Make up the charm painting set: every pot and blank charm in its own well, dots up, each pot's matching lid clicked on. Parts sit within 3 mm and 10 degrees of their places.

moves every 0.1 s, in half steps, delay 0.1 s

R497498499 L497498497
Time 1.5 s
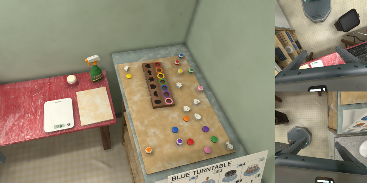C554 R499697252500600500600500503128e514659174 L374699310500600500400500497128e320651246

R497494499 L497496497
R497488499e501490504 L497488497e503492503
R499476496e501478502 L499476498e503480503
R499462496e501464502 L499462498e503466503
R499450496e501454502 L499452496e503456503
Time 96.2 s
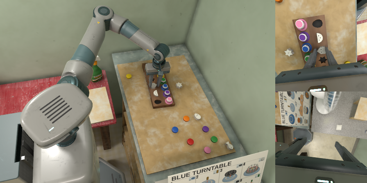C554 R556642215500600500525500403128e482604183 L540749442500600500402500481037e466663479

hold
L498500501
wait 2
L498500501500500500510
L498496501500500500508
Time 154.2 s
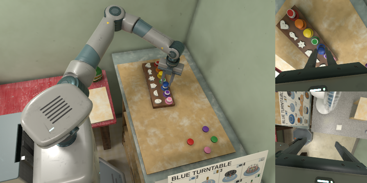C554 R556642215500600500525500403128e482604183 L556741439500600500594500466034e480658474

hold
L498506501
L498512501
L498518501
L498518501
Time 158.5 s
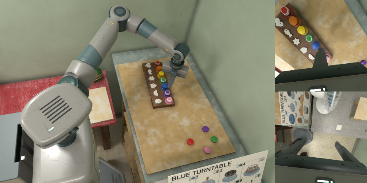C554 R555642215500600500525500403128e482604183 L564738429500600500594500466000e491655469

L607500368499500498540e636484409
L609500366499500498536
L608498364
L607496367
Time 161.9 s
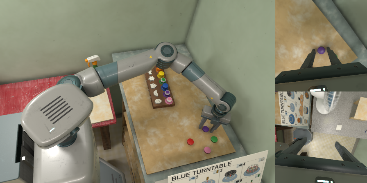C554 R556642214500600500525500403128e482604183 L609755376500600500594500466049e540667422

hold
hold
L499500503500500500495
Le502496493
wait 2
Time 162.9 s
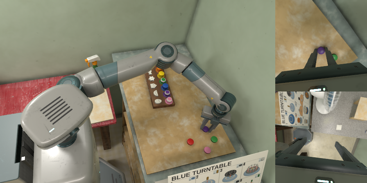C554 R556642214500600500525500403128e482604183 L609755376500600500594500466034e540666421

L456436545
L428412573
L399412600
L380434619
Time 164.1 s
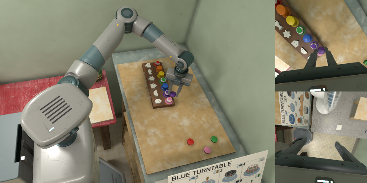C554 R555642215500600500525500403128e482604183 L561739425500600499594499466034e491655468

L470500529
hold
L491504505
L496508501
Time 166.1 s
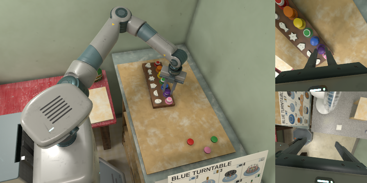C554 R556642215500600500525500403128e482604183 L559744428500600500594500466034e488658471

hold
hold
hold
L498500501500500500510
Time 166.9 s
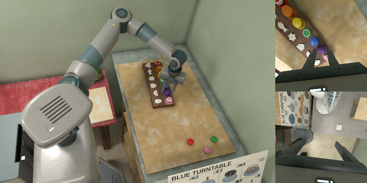C554 R556642215500600500525500403128e482604183 L559744428500600500594500466042e488658471

L497482499
L497484499
L498490501500498500460
L498494501500498500460
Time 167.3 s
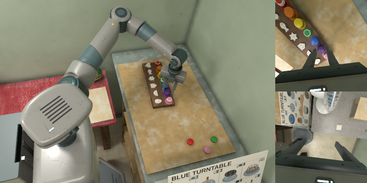C554 R556642215500600500525500403128e482604183 L559742428500600500594500466012e487657471

L498496501500500500488
hold
L497498499
L497504499
L497510499
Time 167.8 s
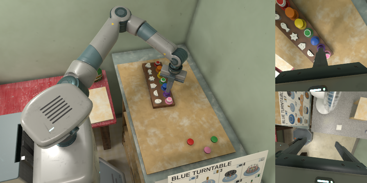C554 R556642215500600500525500403128e482604183 L559741428500600500594500466000e487657471

L498518501e506502498
L498522501
L498526501
L498534501
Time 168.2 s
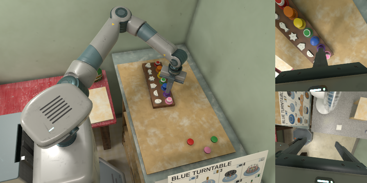C554 R555642214500600500525500403128e482604183 L559743427500600500594500466000e488657471

L498542501500500500500
L498548501
L497550503
L497550503
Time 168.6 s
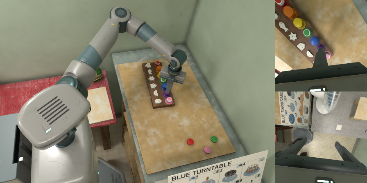C554 R555642214500600500525500403128e483604183 L559743427501600501594499466000e488657471

hold
hold
L497538503
L497526503
L497508503
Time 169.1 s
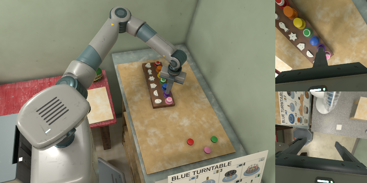C554 R555642214500600500525500403128e483604183 L559743427500600501594500466000e488657470

L498492501
L500478494
L506468479
L518468441e540472474
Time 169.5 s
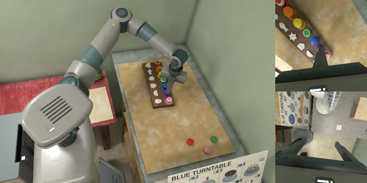C554 R556642215500600500525500403128e482604183 L559741427500600500594500466000e488656470

L532476401e576470451
L550488362e610472427
L561496338500500500540e627478408
L565500324500500500540e633482394
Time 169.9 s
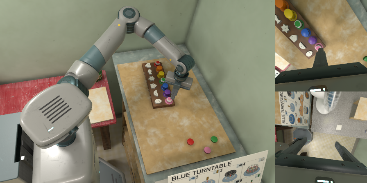C554 R555642215500600500525500403128e482604183 L567738407500600500594500466013e503651460

L563500320499500498540e629486382
L561498325e620490375
L557498333
L552500354
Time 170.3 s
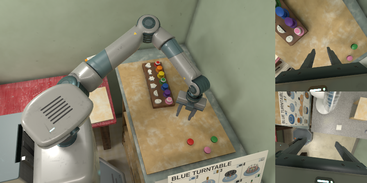C554 R556642214500600500525500403128e482604183 L579738374500600501594500466053e524649440

L544506375
L532522407
L522538433
L512552462
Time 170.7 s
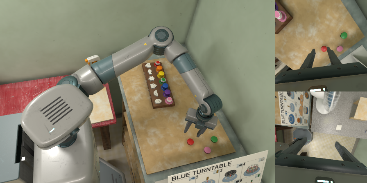C554 R556642214500600500525500403128e482604183 L584741359500600501594500466053e535651425

L506560481
L502552493
L499534498
L498516501
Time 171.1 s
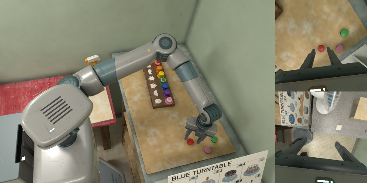C554 R556642214500600500525500403128e482604183 L585750357500600500594500466053e537657423

hold
hold
hold
hold
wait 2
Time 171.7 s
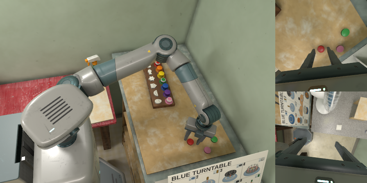C554 R556642214500600500525500403128e482604183 L585751357500600500594500466053e537657423

L497498503
hold
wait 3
L498510501
L496520501
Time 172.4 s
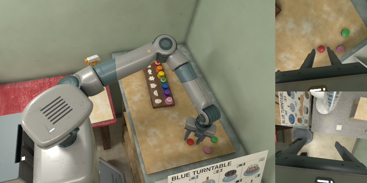C554 R556642214500600500525500403128e482604183 L585751357500600500594500466053e537657423

L496526501
L497522503
L498514501
L498506501500500500477
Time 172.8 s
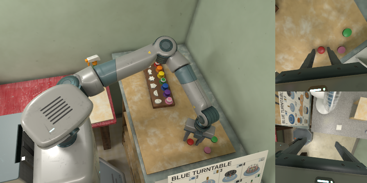C554 R556642214500600500525500403128e482604183 L585755357500600500594500466053e538660423

L498502501
hold
hold
hold
L499500503500500500496
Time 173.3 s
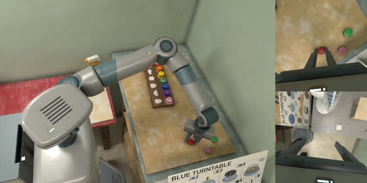C554 R556642214500600500525500403128e482604183 L585756357500600500594500466033e538660423

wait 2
L495486510500498500500
L491470524500496500500
L482436559500492500500
L470412597500490500500e440444578
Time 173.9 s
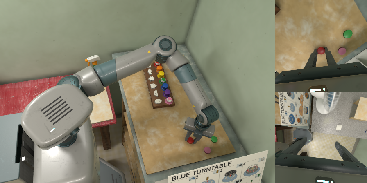C554 R556642214500600500525500403128e482604183 L584750362500600500595500469033e536657426

L457414635500484500500e417446604
L449436661500482500500e402460616
L445466675501480502500
L447486679501480502500
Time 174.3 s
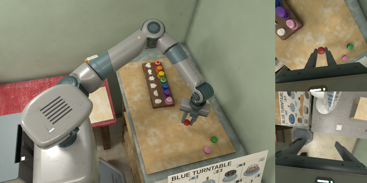C554 R555642215500600500525500403128e482604183 L577740385501600500597499477033e520650445

L447496679501480502500
L447498679501480502500
L445498679500478500500e382518589
L445498679500478500500e383518578
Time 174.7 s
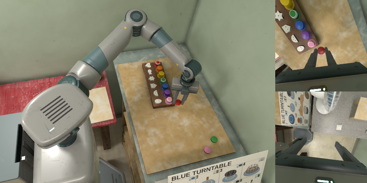C554 R556642215500600500525500403128e482604183 L568739418500600499600500491033e500653463

L445498679502478499500e384522569
L445500679503480501500e393526558
L447500679503480501500e400528549
L446500677503480501500e408528540
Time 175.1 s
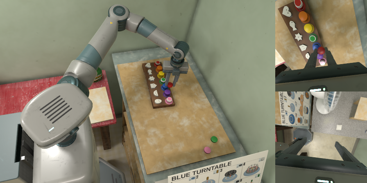C554 R555642215500600500525500403128e482604183 L560740445500600499600500501033e481657473

L449498672502480499500e418526532
L450498663502480499500e428522524
L456498644502484499500e443518517
L462498623502486499500e460512512
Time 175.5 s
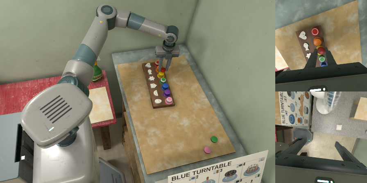C554 R555642215500600500525500403128e482604183 L552740472500600499599500513033e467661478

L472498592502490499500e479510507
L480498566502492499500
L488498538
L494498519
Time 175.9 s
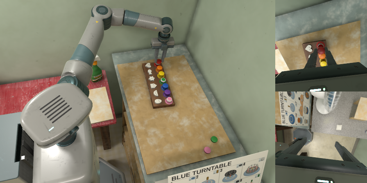C554 R556642215500600500525500403128e482604183 L548740486500600500598500518033e463662480

L498502507
L498508501
hold
hold
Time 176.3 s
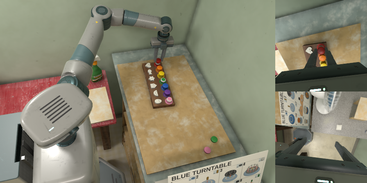C554 R556642215500600500525500403128e482604183 L548741487500600500598500518033e463663480

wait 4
L499498498
L499498496
hold
hold
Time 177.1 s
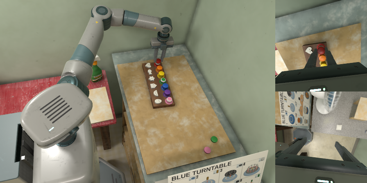C554 R556642215500600500525500403128e482604183 L548741486500600500598500518033e463663480

hold
L498504501
L498510501
L498518501
L498518501
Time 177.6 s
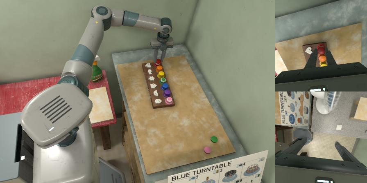C554 R556642215500600500525500403128e482604183 L548743487500600500598500518033e463663480

L498516501
L497510499
hold
L499502498
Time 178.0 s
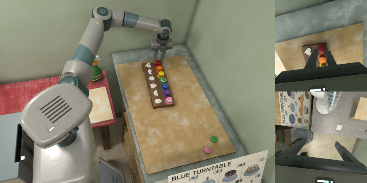C554 R555642215500600500525500403128e482604183 L548745487500600500598500518033e464664480

hold
hold
hold
L497500499500500500510
L497496499500500500508
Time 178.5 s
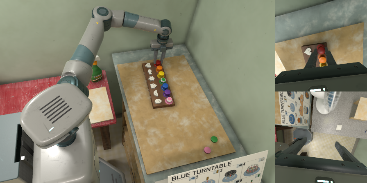C554 R555642215500600500525500403128e482604183 L548745487500600500598500518033e464664480

L497492499
L499484498
L499480498
L499478498
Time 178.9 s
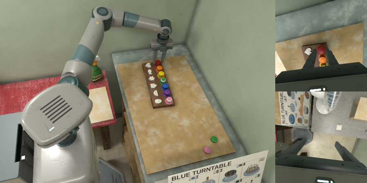C554 R556642215500600500525500403128e482604183 L548744487500600500598500518041e463664480

L499484498
L499490498500500500460
hold
L497496499
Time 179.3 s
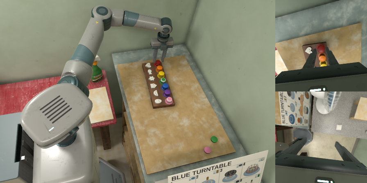C554 R556642215500600500525500403128e482604183 L548742486500600500598500518023e463663480

hold
L497498499
L497504499
L497510499
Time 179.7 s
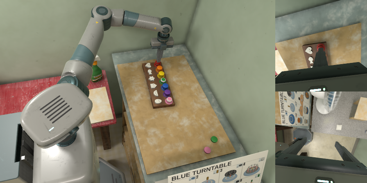C554 R555642215500600500525500403128e482604183 L548742486500600500598500518000e463663480

L497518499
L497522499
L497526499
L498534501
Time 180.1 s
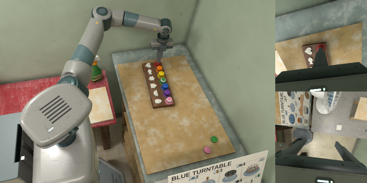C554 R555642214500600500525500403128e482604183 L548743486501600501598499518000e464664480

L498542501
L498550501
hold
L496550501
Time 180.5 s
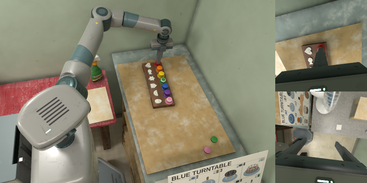C554 R555642214500600500525500403128e483604183 L548743486501600501598499518000e464664480

L496550501497500503500
hold
hold
hold
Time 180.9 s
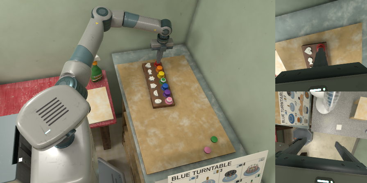C554 R555642214500600500525500403128e483604183 L548743486500600501598499518000e465664480

L496538501
L496526501
L496508501
L498490501e496490499
L502478493
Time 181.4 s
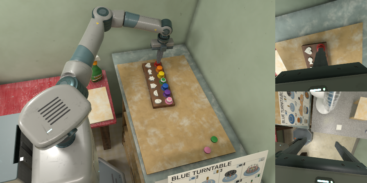C554 R556642214500600500525500403128e482604183 L548743486499600500598501518000e465664479

L510466480
L524466447
L543476416
L561488382e573476477
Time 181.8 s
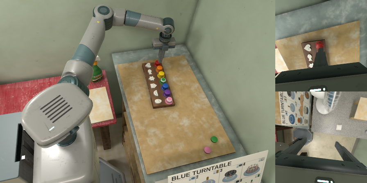C554 R555642215500600500525500403128e482604183 L553738477500600500598500518000e467661479

L576496362e591474469
L584498349e605474460
L584500345e608474453
L584498343e614476444
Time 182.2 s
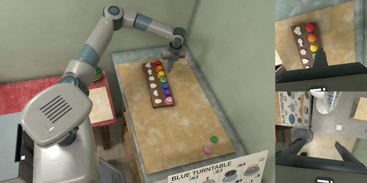C554 R556642215500600500525500403128e482604183 L567738453499600500598501518000e483657473

L584498343499500498540e617476435
L584498343499500498540
L584500343499500498540
L583500345499500498521
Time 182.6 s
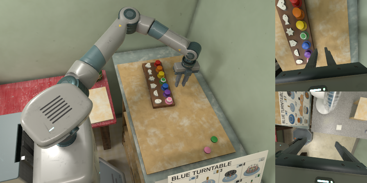C554 R556642215500600500525500403128e482604183 L580738430500600501598500518040e503653461

L583498345
L583498345
L584498345
L584498345e605504375
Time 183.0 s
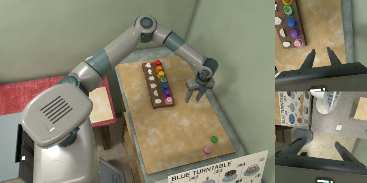C554 R556642214500600500525500403128e482604183 L596738401500600501598500518052e521653445

L583500347e600508367
L581498352
L576500358
L568500376
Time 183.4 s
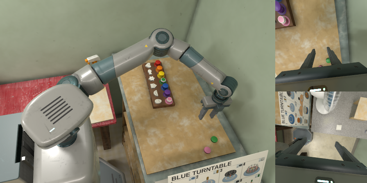C554 R556642214500600500525500403128e482604183 L608738379500600501598500518052e537654422

L555504395
L541520421
L529536444
L517554469
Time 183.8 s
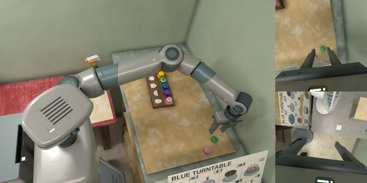C554 R556642214500600500525500403128e482604183 L617742362500600501598500518052e544659407

L507560485
L502550495
L499534498
L498516501
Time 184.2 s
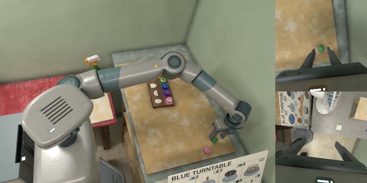C554 R556642214500600500525500403128e482604183 L618750361500600500598500518052e546664404

hold
hold
hold
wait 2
L497498503
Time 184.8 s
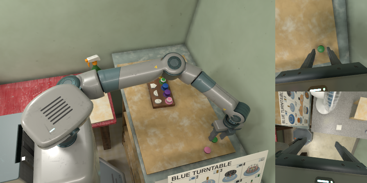C554 R556642214500600500525500403128e482604183 L618751361500600500598500518052e546665404

L496498506
hold
L497498503
hold
hold
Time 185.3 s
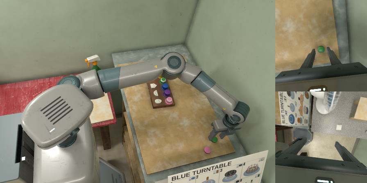C554 R556642214500600500525500403128e482604183 L618751362500600500598500518052e546665405

L496510501
L496520501
L496524501
L498520501
L498512501
